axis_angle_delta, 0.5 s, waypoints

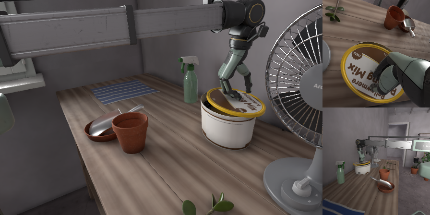R 725 488 145, 48 13 -87, -84 -22 -50, 17, tips 15 30 124, 21 63 125, 4 62 125, -12 63 122. Camera 644 -182 390, -25 88 -41, 97 25 -6

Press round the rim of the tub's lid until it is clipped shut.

position: -0.2 0.0 -0.2; rotation: -0.63 -0.68 0.38 0.1; gripper: 2.2; thumb: 0.0 -0.2 0.0; index: 0.0 0.2 0.0; middle: 0.0 0.9 0.2; ring: 0.0 0.2 0.0
